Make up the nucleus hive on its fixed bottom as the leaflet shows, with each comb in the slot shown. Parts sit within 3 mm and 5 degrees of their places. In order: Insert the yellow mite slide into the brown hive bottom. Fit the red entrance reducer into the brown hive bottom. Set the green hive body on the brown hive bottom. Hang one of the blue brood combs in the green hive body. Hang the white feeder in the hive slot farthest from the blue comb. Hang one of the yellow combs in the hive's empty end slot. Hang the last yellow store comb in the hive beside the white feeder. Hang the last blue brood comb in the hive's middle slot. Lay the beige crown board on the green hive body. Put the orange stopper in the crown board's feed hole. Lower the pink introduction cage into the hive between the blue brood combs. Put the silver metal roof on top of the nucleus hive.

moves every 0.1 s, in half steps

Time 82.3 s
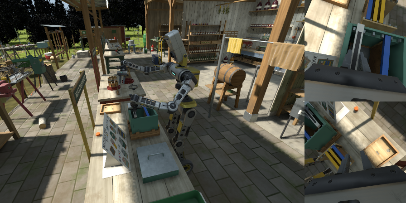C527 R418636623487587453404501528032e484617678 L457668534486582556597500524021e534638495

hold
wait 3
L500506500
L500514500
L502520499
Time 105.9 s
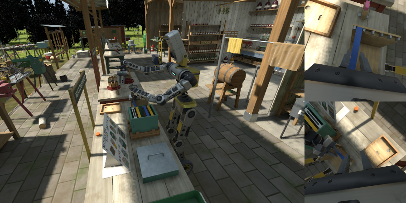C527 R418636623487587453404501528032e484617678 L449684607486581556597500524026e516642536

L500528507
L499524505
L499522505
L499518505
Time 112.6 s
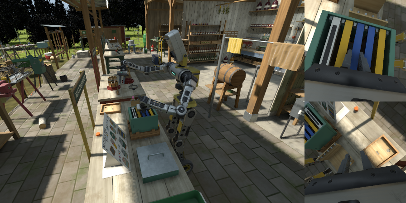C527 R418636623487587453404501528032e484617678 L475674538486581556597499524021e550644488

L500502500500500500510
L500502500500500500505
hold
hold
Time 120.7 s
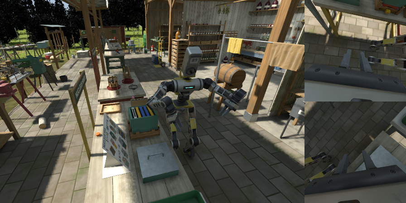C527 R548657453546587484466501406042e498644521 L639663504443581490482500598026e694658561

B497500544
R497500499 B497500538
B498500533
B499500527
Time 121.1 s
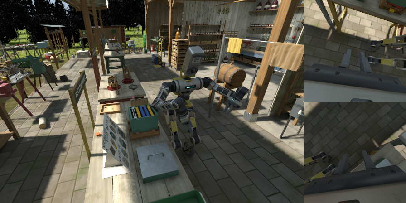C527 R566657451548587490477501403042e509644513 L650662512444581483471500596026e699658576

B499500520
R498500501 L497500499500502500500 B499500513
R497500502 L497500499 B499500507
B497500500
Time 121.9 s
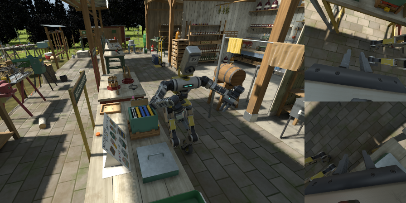C527 R556657463547587488473502404042e504644523 L642663521443581486475499597026e695658584

B445502454
R498498501 B440503449
B437503447
B437503447
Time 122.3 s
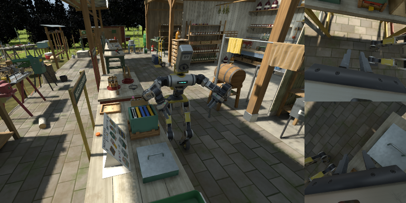C527 R526657495545587481458501409042e485644561 L621663539442581495491499600026e684658592

B440503449
B445503452
B452502459
B461501467
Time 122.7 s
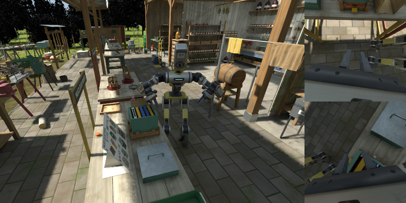C527 R505657527542587474446501416042e473644600 L605662557442581503504500600026e674658601

R503502498 B473501477
B485500487
L503502498 B496500493
R501502497 B501500488
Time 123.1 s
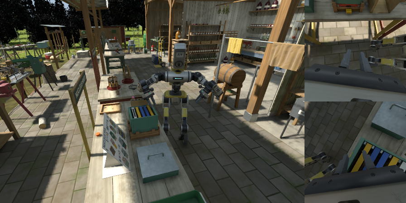C527 R500657535541587473443501418042e470644613 L601662561442581505508500600026e671658605

B501500475
R498500501 L497500499 B499500461
B499500449
R497500502 B499500439
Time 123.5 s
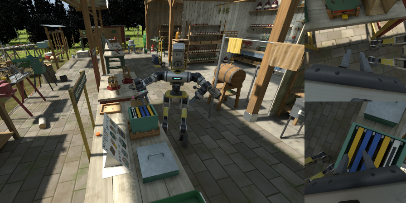C527 R482657546537587468433501426042e464644624 L585663558443581513521500598026e662658594

B499500432
L498500501 B499500428
B499500427
R500500500 B499500429
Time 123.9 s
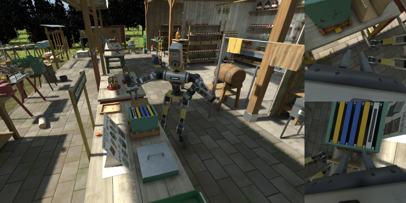C527 R455657570529587461418501443042e455644650 L559663559447581525542499591026e642658578

B500500435
B500500443
B500500452
R502500499 B500500464
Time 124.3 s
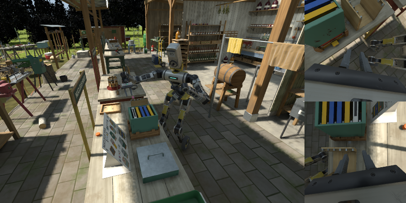C527 R439657591522587456410501457042e452644672 L540663564452581533557499582026e623658567

B500500478
R502500496 L503500498
R502500496
hold
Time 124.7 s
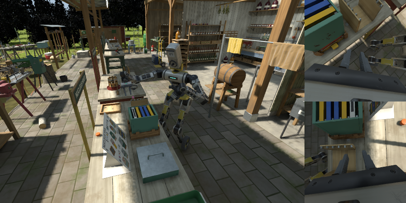C527 R438657594521587456409501459042e452644676 L537663564453581534558500581026e619658565

hold
hold
hold
R483510519497504499500
R464520542495508499500
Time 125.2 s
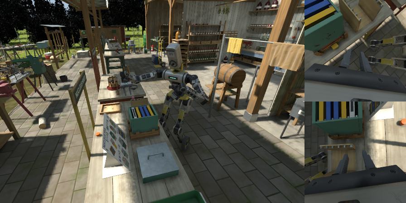C527 R436658595521587455408501460042e451644678 L538663564453581534558500581026e620658565

R449538560495510499500
R444552567495510499500
R445562569495510499500
R448568565496508500500
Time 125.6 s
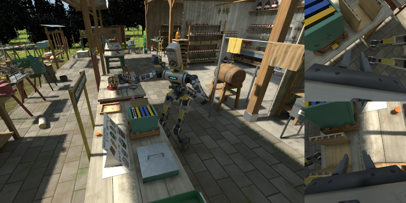C527 R425668609518585450405501467042e450651693 L537663564453581534558500581026e619658565

R449572564496508500500
R451574563495508499500
R454576564496508498500
R456576563496508498500
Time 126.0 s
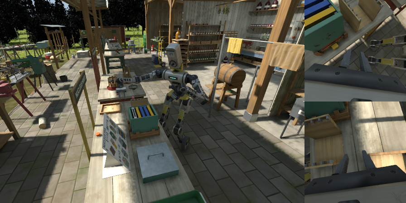C527 R414684623515583446404500473042e451655707 L537663564453581534558500581026e619658565

R456578563496508500500
R458578564496508500500
R462578562496508500500
R467574559495508499500
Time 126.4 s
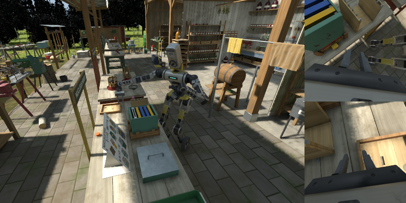C527 R405701637512581442402500479042e454659715 L537663564453581534558500581026e619658565

R476558546497508499500
R484538532497506499500
R493520516
hold
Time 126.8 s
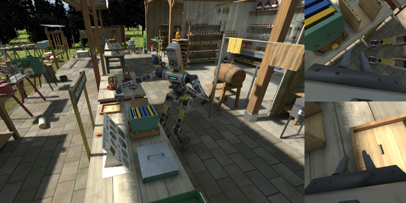C527 R401711645511579440401500483042e455661718 L537663564453581534558500581026e619658565

hold
hold
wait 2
R499498498
hold
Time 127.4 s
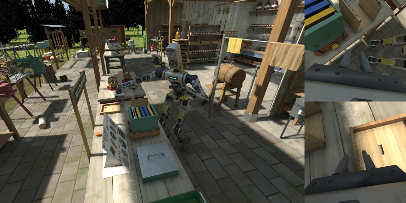C527 R401711645511579440401500483042e455661718 L537663564453581534558500581026e619658565

hold
hold
R502518496
R502534492503500501500
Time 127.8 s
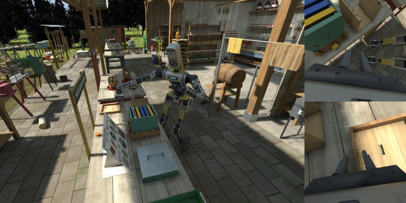C527 R401713644511579440401500483042e455661717 L537663564453581534558500581026e619658565

R501540490
R501532490500500500500
R501518495
hold
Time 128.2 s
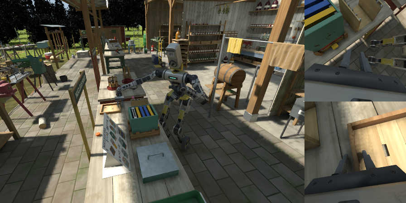C527 R402719642510580440401500483042e456664714 L537663564453581534558500581026e619658565

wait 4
R499502503
hold
R500500500
hold
hold
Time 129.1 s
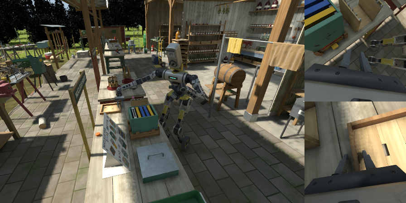C527 R402719643510580440401500483042e456664714 L537663564453581534558500581026e619658565

R500500500500500500460
R500500500500500500460
R500500500500500500472
hold
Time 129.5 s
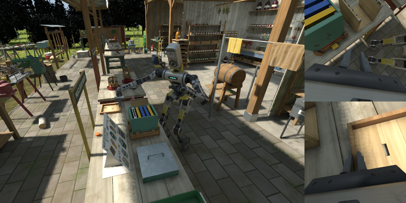C527 R402719643510580440401500483014e456664714 L537663564453581534558500581026e619658565

R500492500
R500482500
R497466499
R497456499
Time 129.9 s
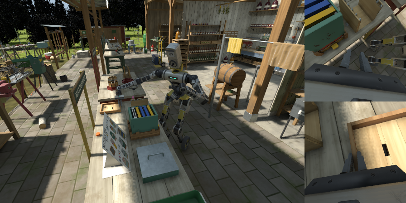C527 R402714643511580441401501483014e455663715 L537663564453581534558500581026e619658565

R500456500
R500462500
R500474500
hold
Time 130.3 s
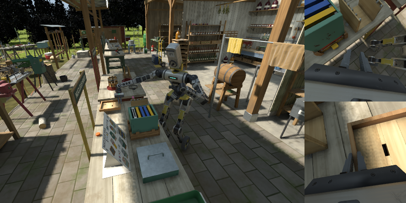C527 R402707643511580441401501483014e454660717 L537663564453581534558500581026e619658565

hold
hold
R499498498499500503500
R501494497
R511480482
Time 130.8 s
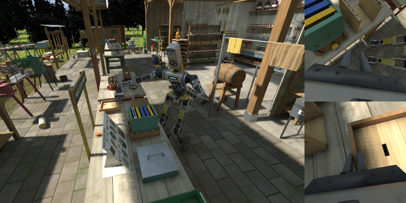C527 R402707642511580441401501483014e454660717 L537663564453581534558500581026e619658565

R521462465499498503500
R533446449
R541434439e494496485
R548430435498498501500
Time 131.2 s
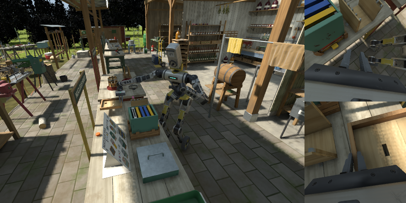C527 R410695630511580441402500482014e453658715 L537663564453581534558500581026e619658565

R553430437
R557430439498498504500
R560432440
R563434440498498501500
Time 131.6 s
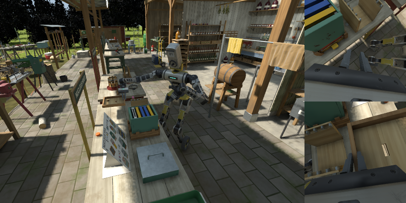C527 R422680617511580441402500481014e452657710 L537663564453581534558500581026e619658565

R564436442498496501500
R565440441
R568440442
R572444442
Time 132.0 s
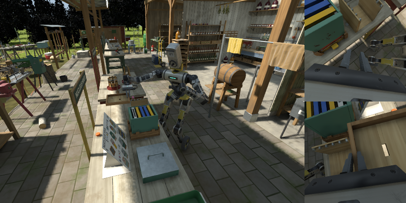C527 R437667604512580441402500480014e450655700 L537663564453581534558500581026e619658565

R572446442499498503500
R573450439
R575454438
R578458439498498501500
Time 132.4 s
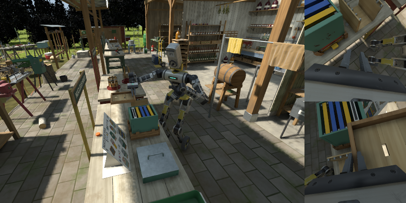C527 R454657590512580441402500480014e451652686 L537663564453581534558500581026e619658565

R579462438
R578468436
R576474432498498504500
R577480430498496504500
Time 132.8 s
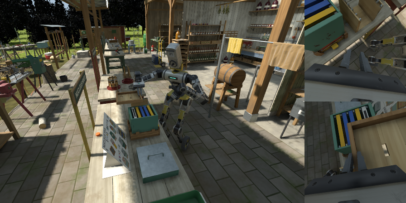C527 R471651576512580441402499478014e455648669 L537663564453581534558500581026e619658565

R579484429
R578492427
R575500426498498501500e549492430
R572508426
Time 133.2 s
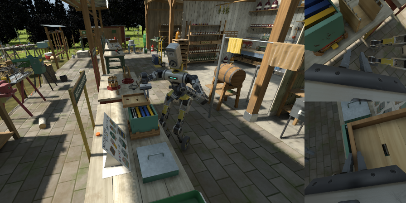C527 R488650560514580441403499476014e465644653 L537663564453581534558500581026e619658565

R569514423
R562522427
R553532437498498504500
R532536460
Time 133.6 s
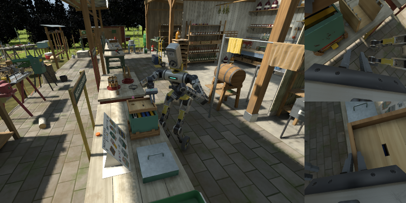C527 R501656545514580441403499475014e477643641 L537663564453581534558500581026e619658565

R512536484
R498524497
R498508501
hold
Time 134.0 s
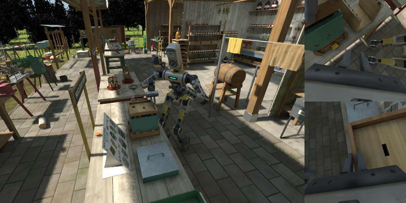C527 R501660544514579441403499476014e478645641 L537663564453581534558500581026e619658565

hold
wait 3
R500504500502502499500
R502510499
R502518499
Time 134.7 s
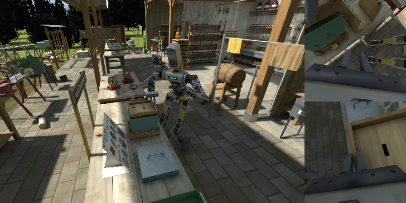C527 R502661544514580442403500476014e478645640 L537663564453581534558500581026e619658565

R500522500500500500500
R498520501
R498514501
R500506500
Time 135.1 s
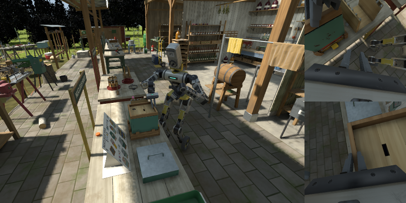C527 R502666543515580441403500476014e478648641 L537663564453581534558500581026e619658565

hold
R500500500502500499500
hold
hold
L499478494500492500500
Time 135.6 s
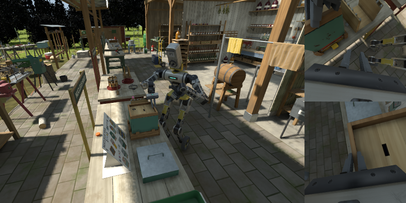C527 R502666543514580441403500477014e478648641 L537662564453581534558499582026e619658565

R500502500502500499515 L499452487500484500500
L500430479501476502500e502456487
R501498502 L501418474501470502500e510440485
R500480504 L504410472499468503500e504440486
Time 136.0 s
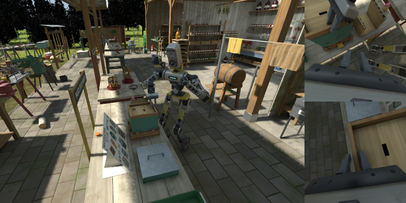C527 R502665544515580442403501477029e478648641 L537646559446581524541500591026e620649563

R499460505 L508410470499468503500
R497446506 L512418472501468502500e508444493
R498444508 L516430479501472502500e514448496
R500452507 L517450485501478502500
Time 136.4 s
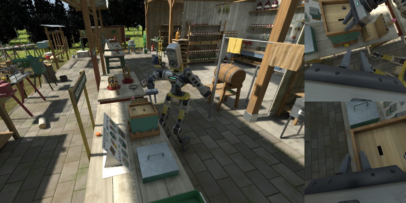C527 R501654545515580442403501477029e478642640 L540629554441580512520500598026e621638561

R500464504498500501500 L514470492500486500500
R498482501 L507488496500492500500
hold
hold
hold
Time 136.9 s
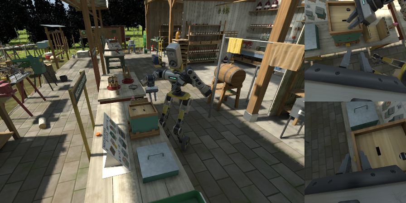C527 R501650546514580441403500477029e477639640 L542627553440580509515500599026e622635561

hold
B500500501
B500500506
B500500515
B501500526
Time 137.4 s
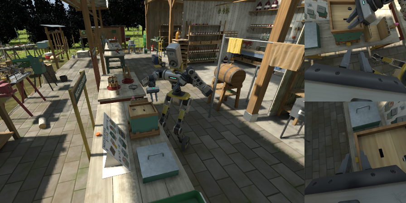C527 R505650543516580442404500474029e478640638 L545627552440580507512500599026e624636562

R502500499 B501500537
R503500498 L502500499 B501500547
B501500555
B501500562
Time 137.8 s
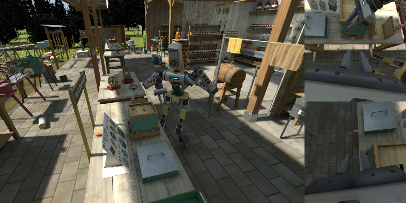C527 R526650534525580445409500459029e485639625 L564627549440580498496500600026e640636570

L502500499 B501500568
B502500573
B502500577
R502500499 L500500500 B502500578
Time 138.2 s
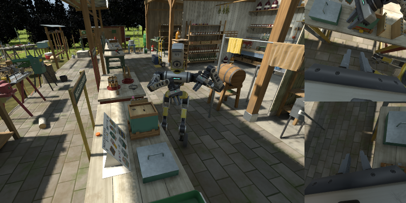C527 R559651526537580452420500440029e498639606 L594627549442580485474500597026e661636586

B501500578
B501500576
B501500573
B502500568
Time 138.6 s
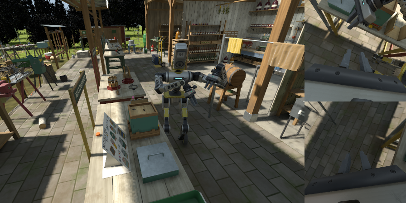C527 R594650526547580462436500423029e517639590 L622627557447580472453500588026e680636609

R498500501 B502500562
B501500555
B501501546
B501501536
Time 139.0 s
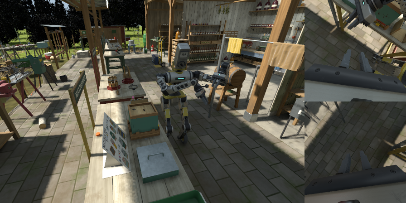C527 R618650531552580469449500414029e532639581 L641627565452580464439500580026e690636627

R499500498 L499500498 B501500526
R496500498 L496500498 B500499516
B501500504
R497500499 B508500493
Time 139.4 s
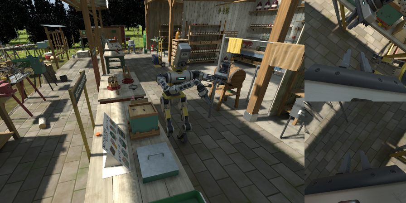C527 R623650532553580471452500412029e537639578 L644627567453580462437500577026e692635633

B520500482
B533499471
R497502495 L497502495 B544499461
B552498454
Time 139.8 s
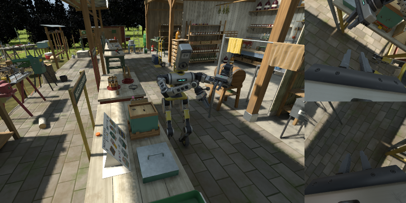C527 R611650513550580466444500417029e531640569 L636627546450580467444500583026e691635610

B558497449
B562497445
B564497444
L499500498 B563497445
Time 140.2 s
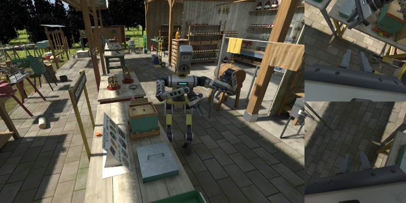C527 R587650481544580458431500428029e518639551 L617627509445580476459500591026e682635565

B558497448
R498500501 B552497454
B543498462
B533499471
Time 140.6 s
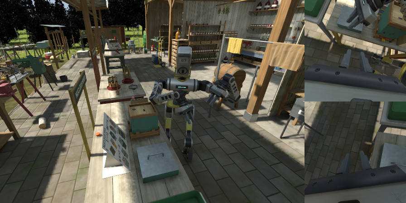C527 R564651460538580453422501438029e504640537 L597627483442580483471499596026e668635528

R504498502 L502500503 B521500481
B509500491
R504498502 L505498504
hold
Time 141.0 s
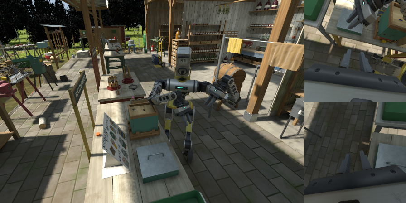C527 R560650457537580452420500440029e500639534 L594627480442580485474500597026e664635519

hold
hold
hold
hold
R480486514500502500534
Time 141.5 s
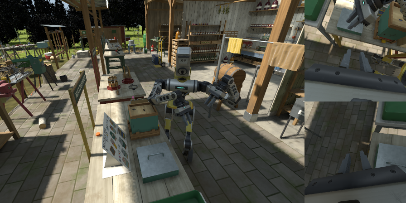C527 R560650457537580452420500440029e500639534 L594627480442580484474500597026e664635519

R459472529500504500500
R439460542500506500500
R428456551500506500500
R422454552500508500500
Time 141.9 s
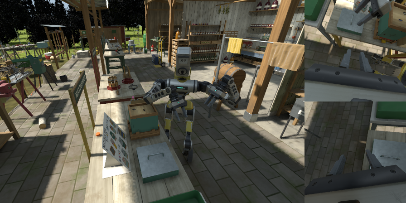C527 R548642465535579450418500443063e489639537 L594627480442580485474500597026e664635519

R416456551500508500500
R414458550500508500500
R413460549500510500500
R412464547500510500500
